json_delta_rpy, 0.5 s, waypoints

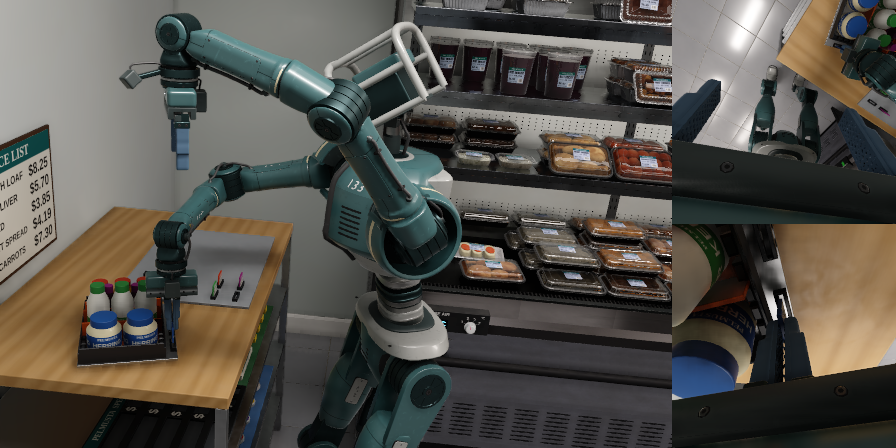R 483 -80 67, 0 12 -99, -100 2 0, 4. L 481 124 520, 0 0 -100, 0 -100 0, 110. Base. Camera 573 1338 850, -29 -89 -35, -96 28 7

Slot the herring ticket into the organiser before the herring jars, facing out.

{"right": {"position": {"x": -0.9, "y": -0.3, "z": -9.1}, "rotation": {"roll": -0.4, "pitch": 0.0, "yaw": 0.5}, "grip": 0.00}, "left": {"position": {"x": 0.1, "y": 0.1, "z": 0.0}}, "base": {"forward": -0.1, "left": 0.0, "turn_left": 0.0}}
